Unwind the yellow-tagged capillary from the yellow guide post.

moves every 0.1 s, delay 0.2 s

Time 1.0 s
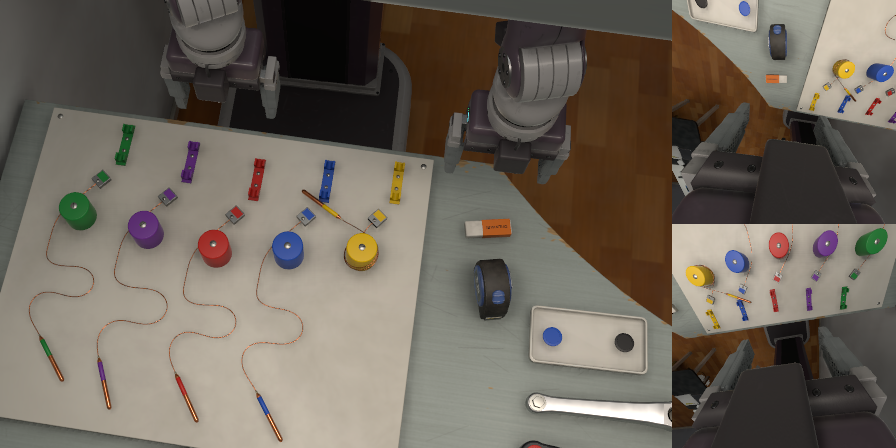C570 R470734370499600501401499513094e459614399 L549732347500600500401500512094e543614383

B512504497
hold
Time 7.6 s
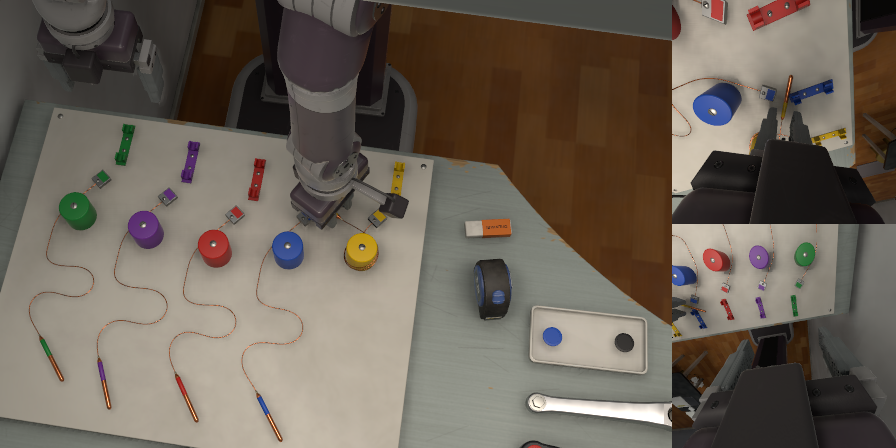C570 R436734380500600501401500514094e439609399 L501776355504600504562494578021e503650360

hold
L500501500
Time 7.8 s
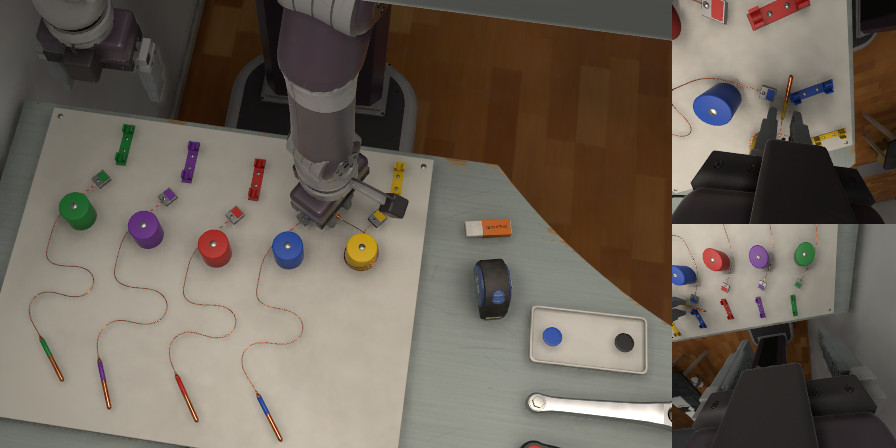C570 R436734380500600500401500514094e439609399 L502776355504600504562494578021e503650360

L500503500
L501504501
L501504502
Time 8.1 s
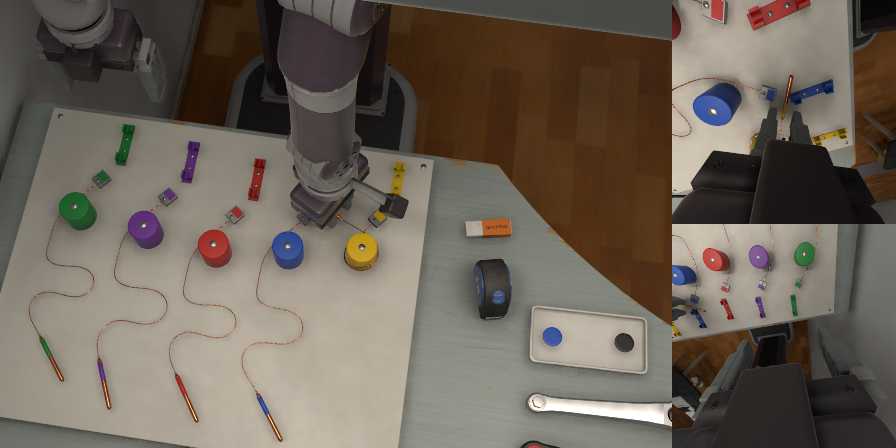C570 R436734380500600500401500514094e439609399 L501777354504600504562494578021e502651360

L501504501
Re500500501 L501504501e498505496
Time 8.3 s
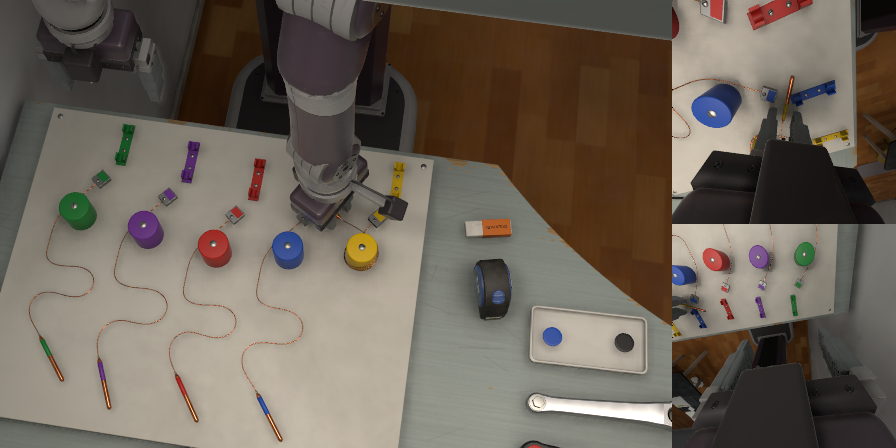C570 R436734380500600501401500514094e439609399 L502778354504600504562494578021e502652360

L501505501
L500505501
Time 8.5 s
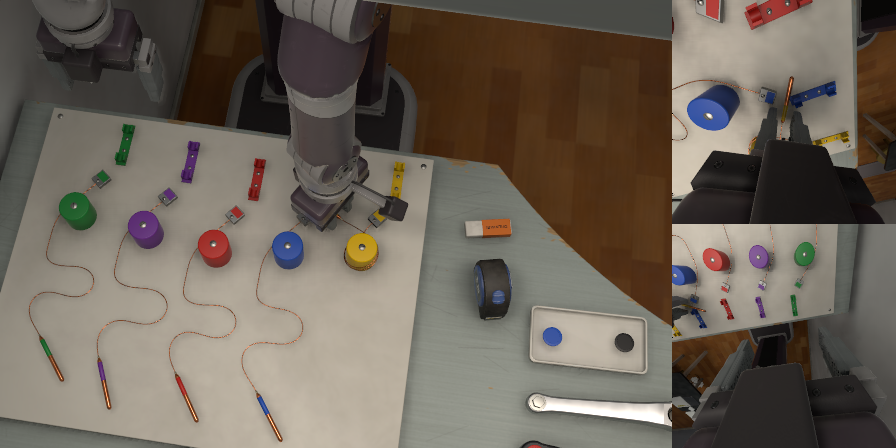C570 R436734380500600501401500514094e439609399 L502779355504600504562494578021e502653359

L500504501
L501499501
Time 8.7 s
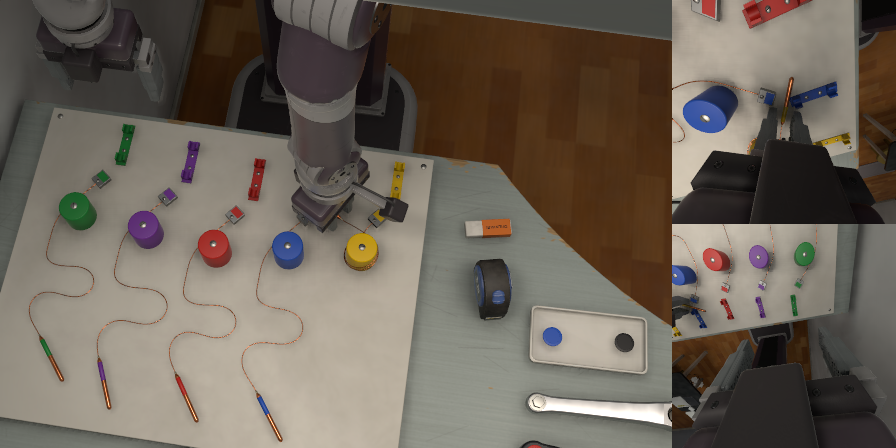C570 R436734380500600501401500514094e439609399 L502780355504600504562494578021e502654359

hold
hold
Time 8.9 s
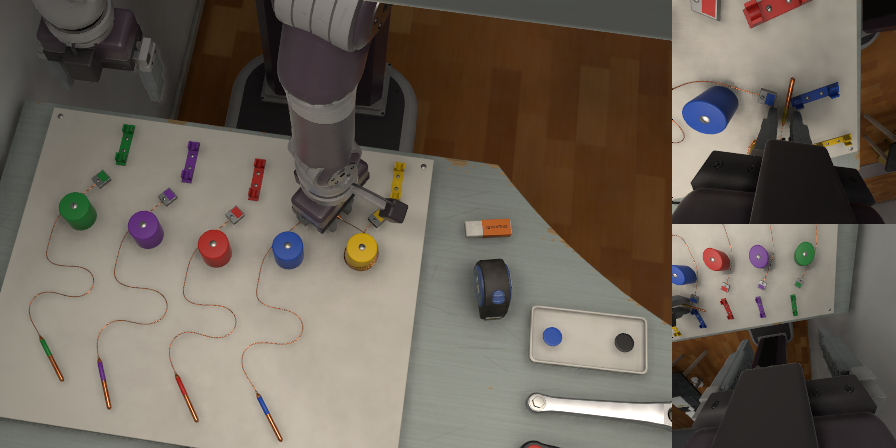C570 R436734380500600500401500514094e439609399 L502780355504600504562494578021e502654359

hold
hold
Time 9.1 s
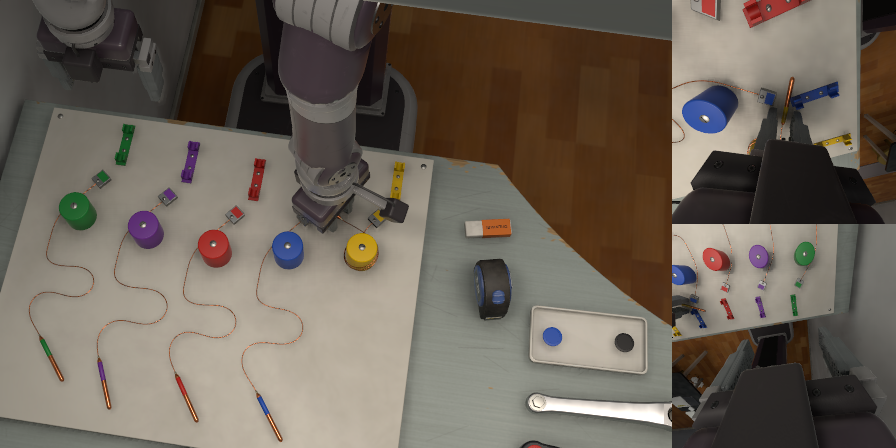C570 R436734380500600501401500514094e439609399 L502780355504600504562494578021e502654359

hold
hold
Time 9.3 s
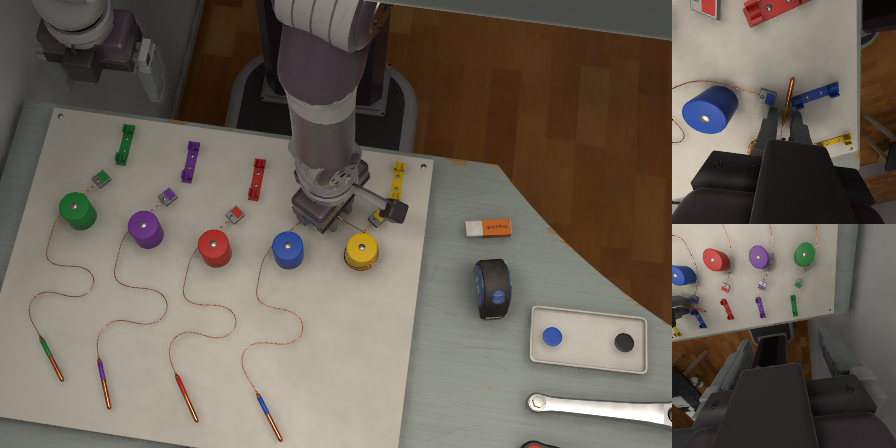C570 R436734380500600501401500514094e439609399 L502780355504600504562494578021e502654359

L500499501500500500479
hold
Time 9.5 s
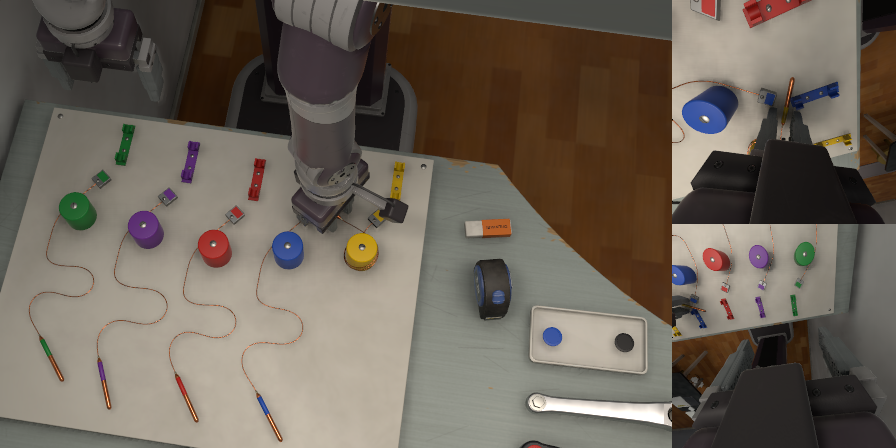C570 R436734380500600500401500514094e439609399 L502780355504600504562494578021e502654359

hold
hold
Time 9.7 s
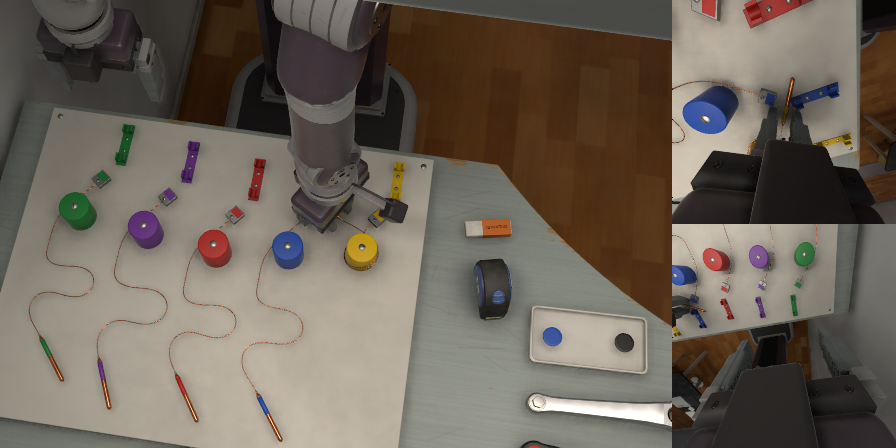C570 R436734380500600501401500514094e439609399 L502780355504600505562494578004e502654359

hold
hold
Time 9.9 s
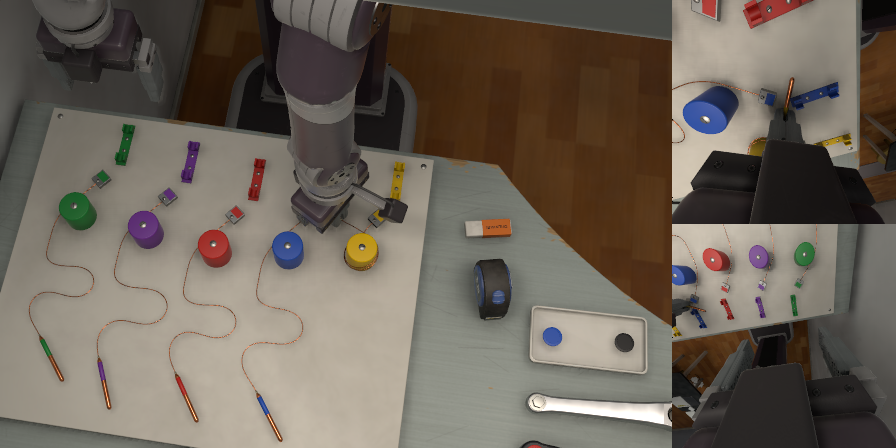C570 R436734380500600501401500514094e439609399 L502780355504600505562494578004e502654359

L501490499500502499500
L503481498501506498500
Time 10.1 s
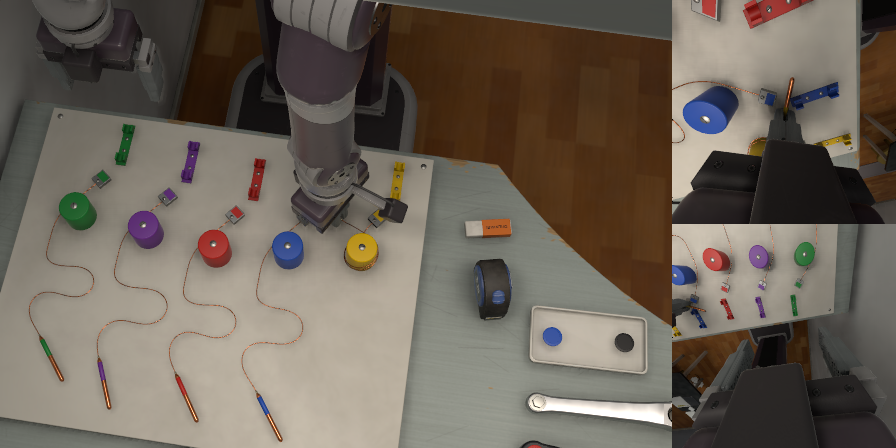C570 R436734380500600500401500514094e439609399 L502780355504600504562494578004e502654359

L508476502504514496500
L513476506507522495500
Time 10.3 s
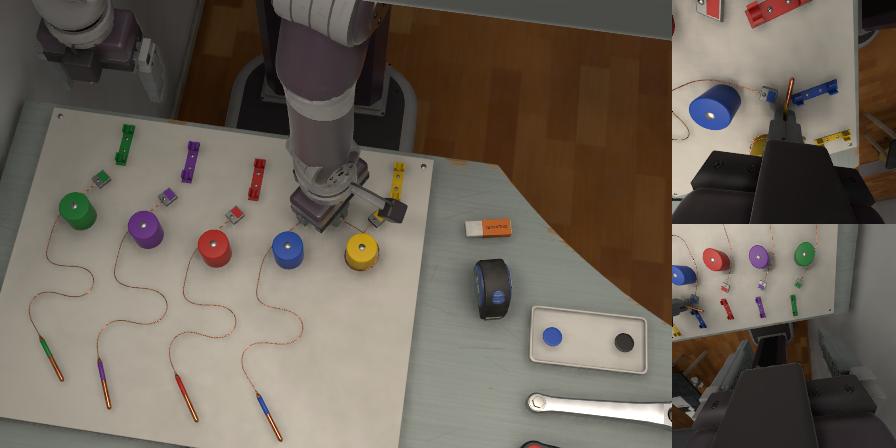C570 R436734380500600501401500514094e439609399 L502776354506600505565492575004e502650359

L518482510510532494500
L521489511512540494500
